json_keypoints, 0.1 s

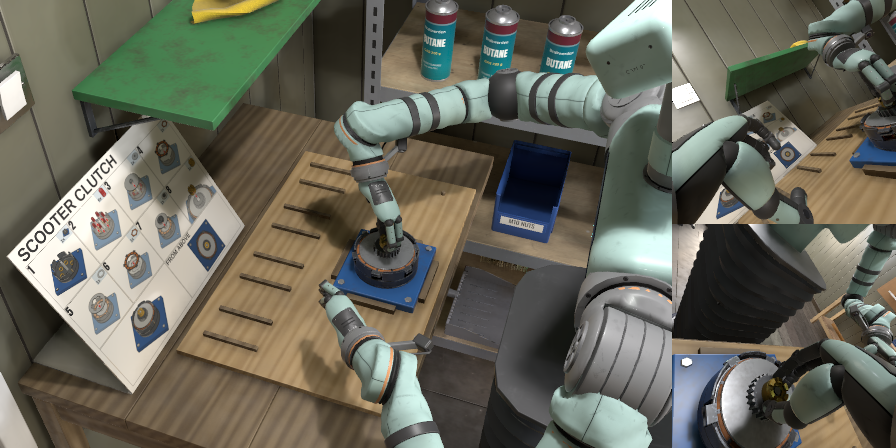R 412 -151 99, -1 0 -100, -64 77 1, 22, tips 13 23 104, 20 57 105, 6 57 105. L 430 52 116, 36 -54 -76, -72 36 -60, 33, tips 13 -8 92, 13 -70 92, 6 -37 62. Base. Camera 155 795 1043, 26 -69 -68, -94 -35 0
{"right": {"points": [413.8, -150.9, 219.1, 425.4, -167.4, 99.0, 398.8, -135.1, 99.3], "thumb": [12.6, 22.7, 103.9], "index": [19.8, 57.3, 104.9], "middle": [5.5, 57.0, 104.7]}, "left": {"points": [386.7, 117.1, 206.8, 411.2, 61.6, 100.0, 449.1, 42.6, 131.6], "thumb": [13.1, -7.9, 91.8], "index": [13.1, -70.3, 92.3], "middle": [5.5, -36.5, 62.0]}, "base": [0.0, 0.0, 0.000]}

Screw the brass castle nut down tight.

{"right": {"points": [412.8, -152.0, 219.1, 415.5, -163.5, 99.0, 407.5, -139.5, 99.2], "thumb": [13.6, 35.6, 99.9], "index": [18.9, 50.1, 102.9], "middle": [5.0, 49.6, 102.3]}, "left": {"points": [386.6, 116.7, 207.0, 411.0, 61.3, 100.0, 449.0, 42.2, 131.8], "thumb": [13.1, -7.1, 91.8], "index": [13.0, -69.8, 92.4], "middle": [5.5, -36.5, 62.1]}, "base": [0.0, -0.1, 0.000]}
